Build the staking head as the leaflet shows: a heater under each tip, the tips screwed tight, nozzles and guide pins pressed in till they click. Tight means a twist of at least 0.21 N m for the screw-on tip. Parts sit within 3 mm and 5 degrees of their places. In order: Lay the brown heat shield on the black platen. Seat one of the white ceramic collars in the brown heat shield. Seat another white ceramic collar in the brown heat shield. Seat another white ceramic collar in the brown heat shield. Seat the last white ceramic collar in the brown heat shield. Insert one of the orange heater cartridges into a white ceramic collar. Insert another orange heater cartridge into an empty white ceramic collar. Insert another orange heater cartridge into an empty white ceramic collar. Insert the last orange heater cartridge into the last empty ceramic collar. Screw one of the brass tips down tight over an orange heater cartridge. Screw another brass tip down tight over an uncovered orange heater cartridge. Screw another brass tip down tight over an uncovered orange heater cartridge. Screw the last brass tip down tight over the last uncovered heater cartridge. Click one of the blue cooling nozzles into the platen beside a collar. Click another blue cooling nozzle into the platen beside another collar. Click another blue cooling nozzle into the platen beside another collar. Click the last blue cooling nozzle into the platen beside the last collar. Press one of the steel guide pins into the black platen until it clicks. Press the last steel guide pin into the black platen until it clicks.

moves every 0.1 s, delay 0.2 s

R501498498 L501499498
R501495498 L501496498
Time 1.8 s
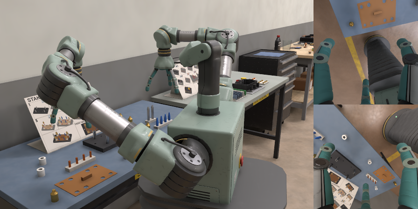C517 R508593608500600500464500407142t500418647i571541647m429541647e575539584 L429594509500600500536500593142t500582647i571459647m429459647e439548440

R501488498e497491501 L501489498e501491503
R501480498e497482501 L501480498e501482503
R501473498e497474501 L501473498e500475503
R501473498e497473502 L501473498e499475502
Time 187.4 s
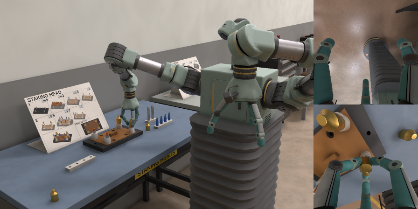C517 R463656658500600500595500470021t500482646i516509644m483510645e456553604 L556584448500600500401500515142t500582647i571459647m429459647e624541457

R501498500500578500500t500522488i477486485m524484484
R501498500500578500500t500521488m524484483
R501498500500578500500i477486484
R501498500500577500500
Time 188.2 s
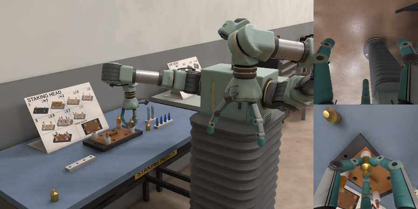C517 R463656658501600499444500417020t500483645i516509644m484510644e451574594 L556584448500600500401500515142t500582647i571459647m429459647e624541457

R501498501500578500500m523484484
R501498501500578500500
R501498501500577500500
R501498501500577500500e501528494
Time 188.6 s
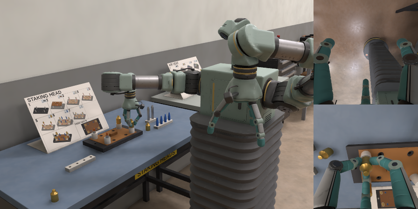C517 R463656658500600499402500480020t500483645i516509644m484510644e450581592 L556584448500600500401500515142t500582647i571459647m429459647e624541457

R501498501500577500500
R501498501500578500500
R501498501500578500500m522484485
R501498501501578500500
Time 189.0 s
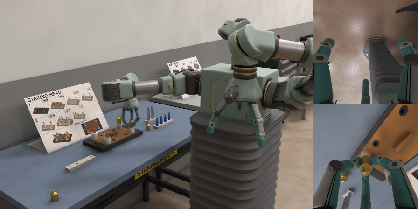C517 R463656657500600499429501571020t500482645i516508644m484510644e451593590 L556584448500600500401500515142t500582647i571459647m429459647e624541457

R501498501501577500500
R501498501500577500500e505529498
R501498501500577500500
R501498501500574500500
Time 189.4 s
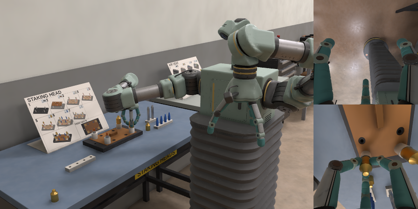C517 R463656657500600500510500600020t500482645i516508644m483509645e452604590 L556584448500600500401500515142t500582647i571459647m429459647e624541457

R501498501500553500500
R501498501500530500500
hold
hold
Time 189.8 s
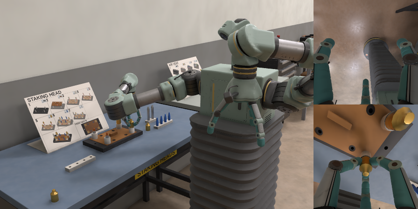C517 R463656657500600500567500574020t500482645i515509644m483509645e454611591 L556584448500600500401500515142t500582647i571459647m429459647e624541457

hold
hold
R502498501500496500500t500512494i488493493m512491493
R502498501500494500500t500499500i499500500m501500500
R502498501500491500500t500499500i501501500m499501500
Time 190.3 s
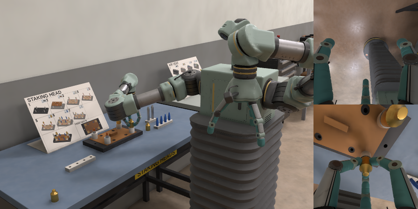C517 R463656657500600500571500570021t500482645i515509644m483509645e454612591 L556584448500600500401500515142t500582647i571459647m429459647e624541457

R501498501500487500500t500498500i502501500m498501500
R501498501500469500500t500497500i503501500m498502500
R501498500500448500500t500491500i508504501m493504500
R502498500500433500500t500491500i507504502m494504501
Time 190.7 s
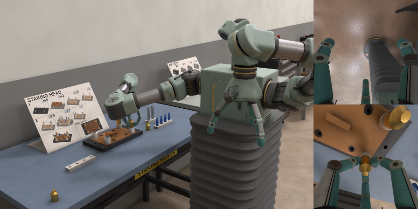C517 R463656658500600500563500578026t500479646i517510644m480510645e453610591 L556584448500600500401500515142t500582647i571459647m429459647e624541457

R502499500500426500500i506504502m495503501e495469495
R502499500499424500500i504502501
R501499500499423500500
R501498500500423500500m499501500
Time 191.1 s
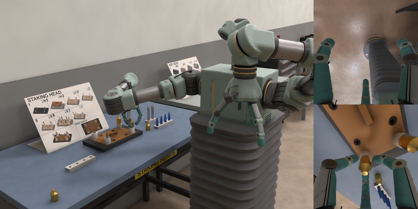C517 R463656658500600500494500600043t500470646i525514646m474514646e452600590 L556584448500600500401500515142t500582647i571459647m429459647e624540457

R501498500500423500500i501501500
R501498500500422500500
R501499500500422500500e500470501
R501499500500422500500
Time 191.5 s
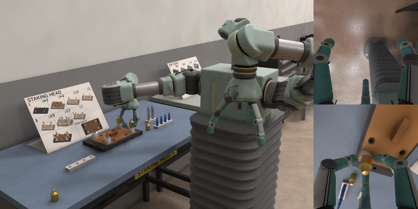C517 R463656658500600500427500568045t500469646i527515646m474515646e451593590 L556584448500600500401500515142t500582647i571459647m429459647e624541457

R501499500500423500500
R502498500500423500500
R502498500500423500500
R502498500500423500500e503470506
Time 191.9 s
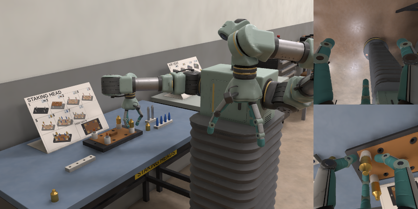C517 R463656658500600500401500486046t500469646i527516646m473515646e450583591 L556584448500600500401500515142t500582647i571459647m429459647e624541457

R501498500500423500500
R501498500500423500500
R501499500500423500500t500503500i497498500m503499500
R501499500500423500500t500504500m503498500
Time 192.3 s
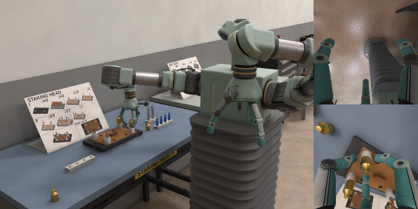C517 R463656658500600500447500415046t500469646i527516646m473515646e451573594 L556584448500600500401500515142t500582647i571459647m429459647e624541457

R501499500500422500500i497498500m503498500
R502498501500422500500i497498499m503498499e506473510
R502498501500422500500t500509497i488493495m512493495
R502498500500423500500t500502500i497499500m503499500
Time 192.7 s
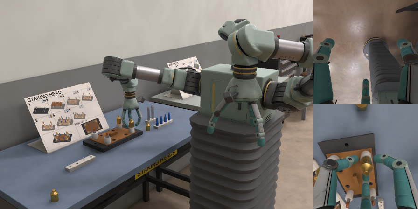C517 R463656658500600500532500405039t500473646i524514646m476514646e452565597 L556584448500600500401500515142t500582647i571459647m429459647e624541457

R501499500500423500500t500507498i492496497m508496497
R501499500500423500500t500511495i486492493m515492492e511472517
R501499500500427500500t500521490i476486485m525486484
R501498500500450500500m525487485
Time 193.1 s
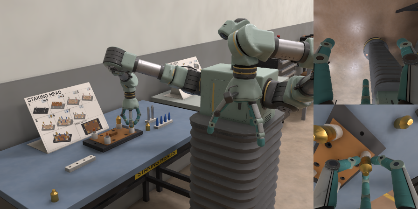C517 R463656658500600500597500475024t500480644i516510644m482510644e455554604 L556584448500600500401500515142t500582647i571459647m429459647e624541457

R502498500500476500500i478487486
R502498500500497500500
R502498500500509500500t500517491
R502498500500527500500
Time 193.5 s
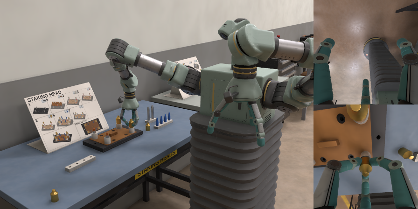C517 R463656658500600500596500527020t500482644i515509643m483509644e457549607 L556584448500600500401500515142t500582647i571459647m429459647e624541457

R502498500500546501500
R501498501501561501500t500515493i479491488m520488487
R501498501501567500500t500510495i484494492m515491491
R501498501500568500500t500511495i483494491m516490491
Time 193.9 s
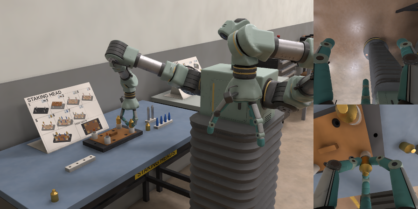C517 R463656658500600500600500494020t500482644i516508643m484509644e456553604 L556584448500600500401500515142t500582647i571459647m429459647e624541457

R501498501500569500500t500514493i480492488m519488488
R501498501500569501500t500516492i477490486m522487486
R501498500500569500500t500517491i476489485m524486484
R501498500500569500500
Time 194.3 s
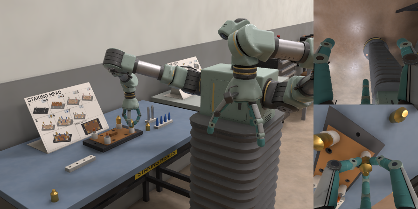C517 R463656658501600500567500426021t500482644i516509644m484510644e453561599 L556584448500600500401500515142t500582647i571459647m429459647e624541457

R501498500500569500500
R501498501501569500500e496524487
R501498501501570500500
R501498501501570500500
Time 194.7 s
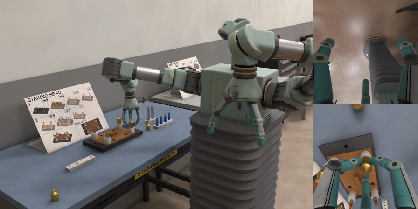C517 R463656658501600500495500400020t500482644i516508644m484510644e451570595 L556584448500600500401500515142t500582647i571459647m429459647e624541457

R501498501500566501500
R501498501500547501500i475490484m523485484
R501498501500526500500
R500498501500510500500
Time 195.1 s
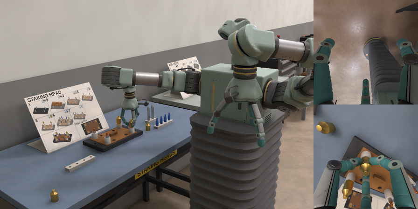C517 R463656657501600500433501426020t500482644i516508644m484510644e451576593 L556584448500600500401500515142t500582647i571459647m429459647e624541457

hold
Ri475491484
hold
R501498501500510500500
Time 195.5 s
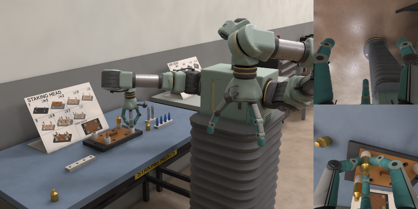C517 R463656657501600500418501443020t500482644i516508644m484510644e451578592 L556584448500600500401500515142t500582647i571459647m429459647e624541457

R501498501500528500500
R501498502500545500500e499515494
R501498502500556500500
R501498502500555500500i474492484
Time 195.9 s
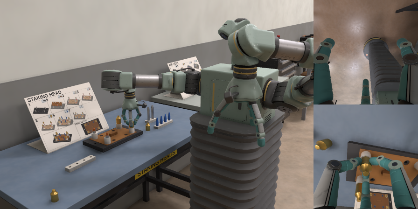C517 R463656657501600500409501458020t500482644i516509644m484509644e450581591 L556584448500600500401500515142t500582647i571459647m429459647e624541457

R501499502500548500500
R501498502501540500500
R501498502501536500500
R501498502500534500500
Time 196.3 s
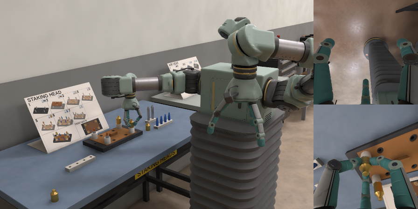C517 R463656657501600499401501510020t500482644i516509644m484509644e450586591 L556584448500600500401500515142t500582647i571459647m429459647e625540457

R501498502500534501500
R501498502500534501500
R501498502500534500500e501512498
R501498502500534500500
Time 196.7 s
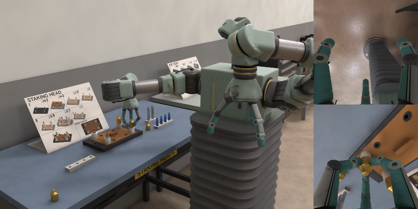C517 R463656657501600499413501549020t500482644i515509644m484509644e451591590 L556584448500600500401500515142t500582647i571459647m429459647e625540457

R501498502500534500500
R501498502500534500500
R501498502500534500500i473494484m522484484
R501498501500534500500
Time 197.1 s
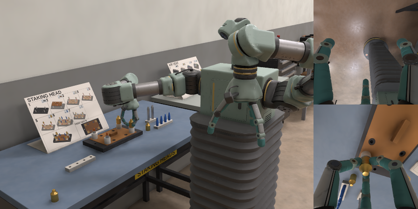C517 R463656657500600499437501578020t500482644i516508644m485510644e451595590 L556584448500600500401500514142t500582647i571459647m429459647e625540457

R501498501500534500500i471496484m520483485e502512498
R501498501500530500500
R501498501500523501500i470499484m519480485
R502498502501517501500
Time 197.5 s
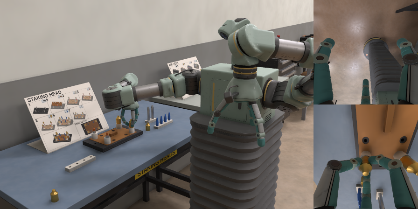C517 R463656657500600499475501597020t500482644i517505643m486512644e452600590 L556584448500600500401500515142t500582647i571459647m429459647e624540457

R501499500500499500500t501516492i470501484m518478484
hold
Rt501516492i469502484m518476484
hold
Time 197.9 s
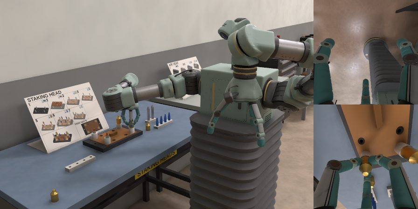C517 R463656657500600499487501599020t500482644i517505643m487513644e452601590 L556584448500600500401500515142t500582647i571459647m429459647e624540457

hold
Rt501514493i472499485m520480484
Rt500506497i488498495m509491495
Rt500499500i500500501m500500501
Rt500498500i501501500m498500500
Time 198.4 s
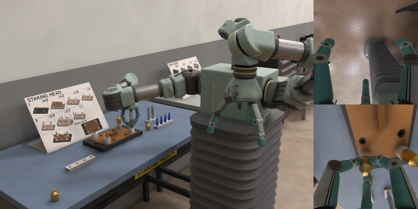C517 R463656657500600499483501599020t500482644i517506643m486512644e452600590 L556584448500600500401500515142t500582647i571459647m429459647e624540457

Rt500497500i502503500m497501500
Rt500497500i502503500m497501500
hold
Ri501502500m498500500
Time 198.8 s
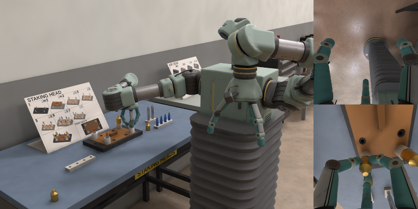C517 R463656657500600499484501599027t500478644i520507644m483514645e452601590 L556584448500600500401500515142t500582647i571459647m429459647e624540457

R502498501t500497501i502504501m496500501
R502488501t500496502i503505502m495500502
R502473501t500496502i503505502m495500502
R503465502500499500500t500497501
R507465505500496500500m498500500
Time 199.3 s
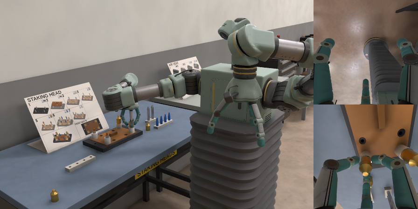C517 R463655658500600499484501599035t500474646i523511645m479514646e451598590 L556584448500600500401500515142t500582647i571459647m429459647e624540457

R516478514500482500500
R527492525500464501500t500499500i501501500m499500500
R537505535500447501500
R544513540500438501500
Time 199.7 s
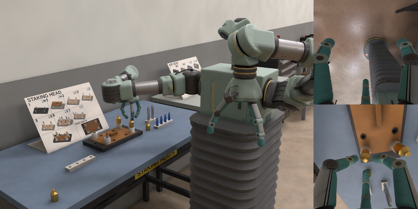C517 R465645659500600499479501598039t500472646i524513646m476514646e450591592 L556584448500600500401500515142t500582647i571459647m429459647e624540457

R545517541501435500500
R543520539501436500500
R534522530501450500500e507492544
R522524519501468500500
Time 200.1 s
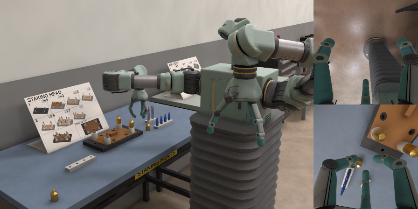C517 R477649672500600499425500566041t500472646i525514646m476514647e449583610 L556584448500600500401500515142t500582647i571459647m429459647e624540457

R511519509501484500500
R505511503
hold
hold
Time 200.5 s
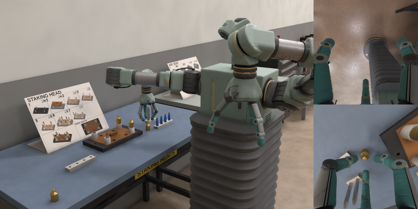C517 R485657680500600500403500525041t500471646i525514646m476514647e451582623 L556584448500600500401500515142t500582647i571459647m429459647e624541457

hold
R502508501
R502518501
R501524500
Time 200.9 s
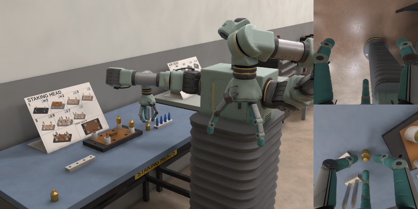C517 R485658680500600500403500524041t500471646i525514646m476514647e451582623 L556584448500600500401500515142t500582647i571459647m429459647e624541457

R501524500
R501521500
R501517500
R501511500
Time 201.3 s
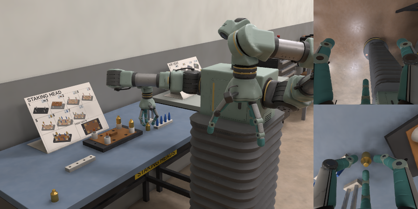C517 R485665680500600500403500524041t500471646i525514646m476514647e451586624 L556584448500600500401500515142t500582647i571459647m429459647e624541457

hold
hold
R502499500t500504500i497498500m504498500
Rt500511500i491495500m509495500
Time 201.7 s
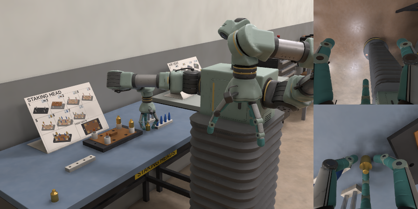C517 R485669680500600500403500524041t500471646i525514646m476514647e451587625 L556584448500600500401500515142t500582647i571459647m429459647e624541457

Rt500506498i493496497m508495497
Rt500502500i499499500m502499500
Rt500501500i499500500m502499500
Rt500510497i488493496m512493495
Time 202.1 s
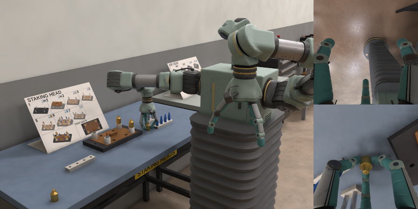C517 R485669680500600500403500524025t500479646i518510645m483510646e451587625 L556584448500600500401500515142t500582647i571459647m429459647e624541457

Rt500518492i478487488m522487487
Rt500518491i478487487m522487486
Rt500516492i480488488m521489487
Ri480489488m519490488
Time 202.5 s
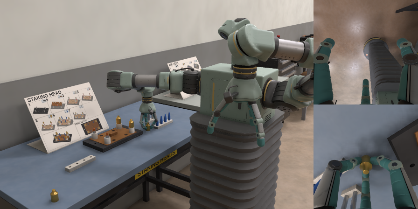C517 R485670680500600500403500524021t500481646i517509645m485508645e451587625 L556584448500600500401500515142t500582647i571459647m429459647e624541457

Rt500515493i481489489m519490489
Rt500514493m518491489
hold
Rm518491490
hold
R501490500
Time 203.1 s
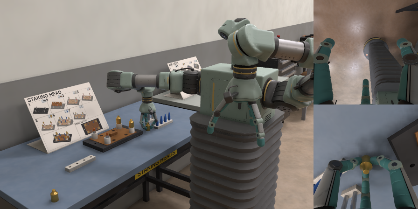C517 R485670680500600500403500524021t500482645i517509645m485508645e451587625 L556584448500600500401500515142t500582647i571459647m429459647e624541457

R500476499
R498462497500488500500
R495455493500468500500
R491454489500448500500t500516492i479488487m520490488
R487457485499437500500t500518490i477487485m522489486
